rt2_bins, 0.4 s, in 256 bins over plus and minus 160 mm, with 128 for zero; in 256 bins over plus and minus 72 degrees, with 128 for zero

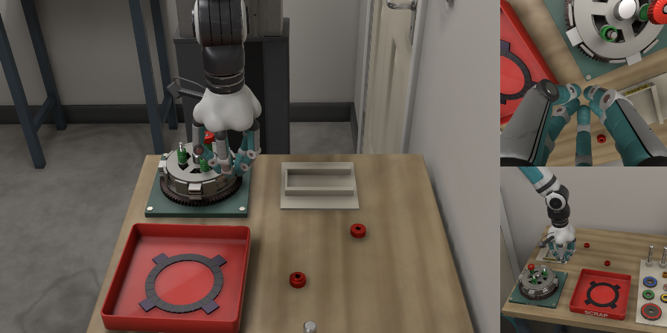R 565 61 967, 0 -1 -100, -18 98 -1, 17, tips 0 -19 147, 13 -4 150, 9 13 150, -9 12 149, -12 -4 150. Base. Camera 1372 173 1562, -80 -8 -59, -7 100 -5

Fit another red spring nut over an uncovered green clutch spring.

0 179 162 111 128 128 157 198 128 129 128 126 129 127 126 125 126 128 128 128 128 128 128 128 128 128
